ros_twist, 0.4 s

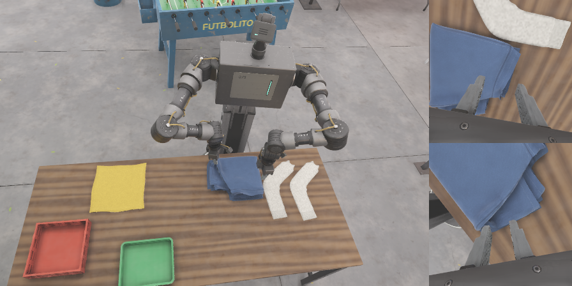R 341 -147 956, 5 15 -99, 98 -21 1, 29. L 438 86 1011, 0 0 -100, 99 16 0, 49. Base. Camera 1127 -235 2239, -57 5 -82, -3 100 8

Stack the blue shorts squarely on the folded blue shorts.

right_twist: {linear: {x: -0.091, y: 0.017, z: -0.084}, angular: {x: 0.15, y: -0.02, z: -0.37}}
right_gripper: {position: 0.022}
left_twist: {linear: {x: 0.000, y: 0.000, z: 0.000}, angular: {x: 0.00, y: 0.00, z: 0.00}}
left_gripper: {position: 0.049}
cmd_vel: {linear: {x: 0.000, y: 0.000}, angular: {z: 0.000}}
